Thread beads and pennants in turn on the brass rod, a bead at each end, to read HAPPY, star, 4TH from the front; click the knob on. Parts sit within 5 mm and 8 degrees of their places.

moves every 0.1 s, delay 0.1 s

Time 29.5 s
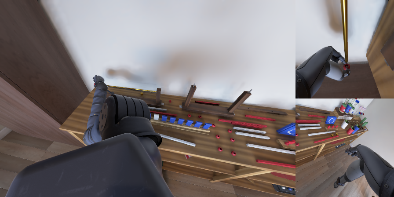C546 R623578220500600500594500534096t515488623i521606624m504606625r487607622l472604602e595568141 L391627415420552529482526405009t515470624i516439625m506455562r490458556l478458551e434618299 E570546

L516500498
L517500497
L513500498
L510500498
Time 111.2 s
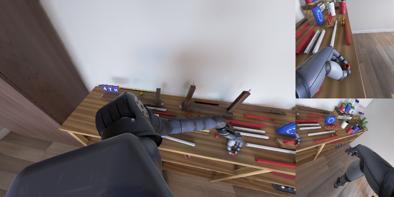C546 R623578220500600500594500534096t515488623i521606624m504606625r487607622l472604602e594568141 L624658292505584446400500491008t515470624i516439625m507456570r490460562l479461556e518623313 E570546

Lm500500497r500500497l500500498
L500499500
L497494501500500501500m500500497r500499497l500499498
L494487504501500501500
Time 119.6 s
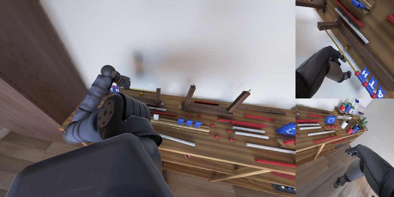C546 R623578220500600500594500534096t515488623i521606624m504606625r487607622l472604602e594568141 L458615387470571564410457506020t516477624i515429625m506456574r490460566l479461560e420604298 E570546

L536503474490529498500
L535504474490528498500
L535506475490528497500
L535506476490529497500
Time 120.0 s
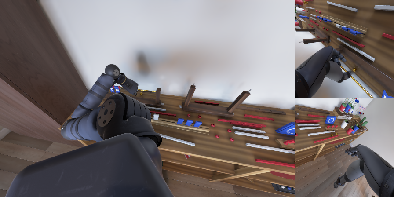C546 R623578220500600500594500534096t515488623i521606624m504606625r487607622l472604602e595568141 L475617375500580560421464549020t516477624i515429625m506456574r490460566l479461560e419601302 E570546

L533507477490529497500
L532508478490529497500
L531509479490529497500
L530509480491528497500e507492526
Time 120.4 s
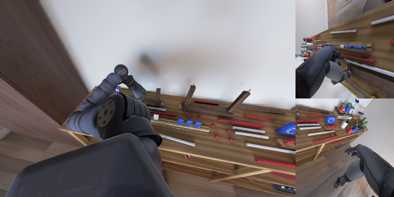C546 R623578220500600500594500534096t515488623i521606624m504606625r487607622l472604602e595568141 L490621364526587541450476583020t516477624i515429625m506456574r490460566l479461560e421599312 E570546

L530510480491528497500e508491528
L529511480490528497500e512494530
L527512481491527497500e515496529
L525513483492525497500
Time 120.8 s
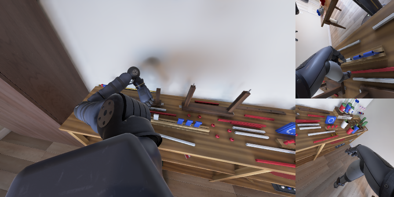C546 R623578220500600500594500534096t515488623i521606624m504606625r487607622l472604602e595568141 L502625355541590517484489598020t516477624i515429625m506456574r490460566l479461560e424596321 E570546

L521512486493521497500
L517511489495517498500
L513509491496513498500
L509508493497510499500e507492513
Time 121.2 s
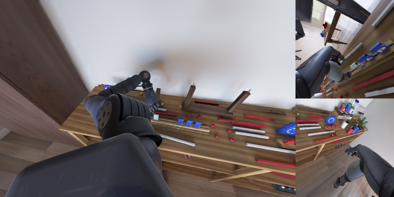C546 R623578220500600500594500534096t515488623i521606624m504606625r487607622l472604602e594568141 L511631348546589495514498599020t516477624i515429625m506456574r490460566l479461560e431595332 E570546

L504505496498505499500e502491509
hold
L500500500500500500500
L500499500
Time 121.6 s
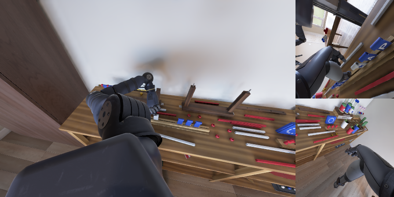C546 R623578220500600500594500534096t515488623i521606624m504606625r487607622l472604602e595568141 L513632347546588490521500598020t516477624i515429625m506456574r490460566l479461560e433593335 E570546

L500500500
L500506500
L500512499
L500515500501500500500
